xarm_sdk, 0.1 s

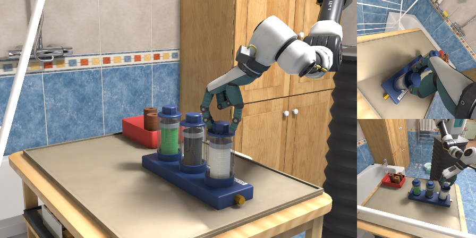R 581 -290 989, 0 1 -100, -4 -100 -1, 41, tips 16 19 124, 24 74 126, 6 75 126, -10 43 56, -22 41 51. Base. Camera 1429 112 1244, -83 -50 -25, -52 85 0
arm.set_servo_cartesian([580.5, -289.7, 989.0, -179.6, -0.1, -2.2])
arm.set_gripper_position(360)
arm.move_thumb(15.6, 18.6, 124.1)
arm.move_index(24.0, 73.9, 125.8)
arm.move_middle(6.1, 74.7, 125.6)
arm.move_ring(-9.7, 42.5, 56.2)
arm.move_little(-22.1, 41.4, 50.7)
base.move(0.0, 0.0, 0.0)

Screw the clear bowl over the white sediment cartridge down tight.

arm.set_servo_cartesian([580.0, -289.8, 988.3, -179.6, 0.4, 26.3])
arm.set_gripper_position(454)
arm.move_thumb(15.6, 14.6, 124.1)
arm.move_index(24.0, 79.9, 124.8)
arm.move_middle(6.1, 80.5, 124.8)
arm.move_ring(-9.8, 41.8, 59.9)
arm.move_little(-21.1, 39.3, 56.7)
